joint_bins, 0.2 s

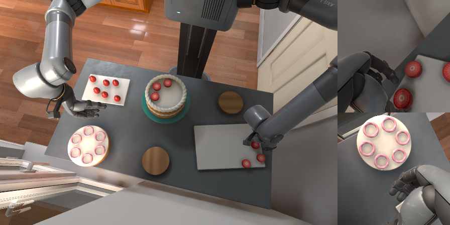R joints 52 65 -38 93 92 -101 101, 577 -260 1027, -32 67 -67, 28 -61 -74, 49, tips 17 14 124, 27 80 124, 6 80 124, -16 80 121. L joints 94 75 -124 99 -113 69 -48, 490 398 857, 0 0 -100, -16 -99 0, 28, tips 17 -16 123, 26 -77 125, 6 -44 74, -13 -40 66. Torso joints 673. Base. Camera 710 49 1614, -31 -9 -95, -27 96 0

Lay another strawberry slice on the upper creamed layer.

128 128 128 128 128 128 128 129 128 128 128 128 128 128 128 128 128 128 128 128 125 125 128 126 127 126 130 62 128 127 128 128 131 128 128 128 128 128 128 128 128 128 128 128
